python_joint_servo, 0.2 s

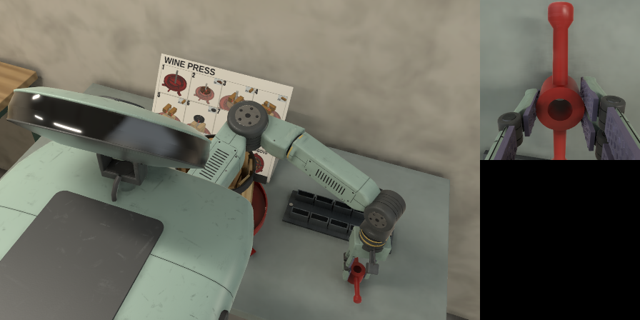R joints 5 105 94 108 77 82 58, 474 -409 55, -1 0 -100, -19 98 0, 40. Torso joints 618. Base. Camera -214 -268 1068, 67 18 -72, 32 -95 6
arm.servo_j([0.082, 1.828, 1.644, 1.880, 1.337, 1.425, 1.016])
arm.gripper.move(0.040)
torso.move(0.618)
base.move(0.000, 0.000, 0.000)

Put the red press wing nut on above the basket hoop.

arm.servo_j([0.040, 1.900, 1.542, 1.873, 1.239, 1.501, 1.028])
arm.gripper.move(0.001)
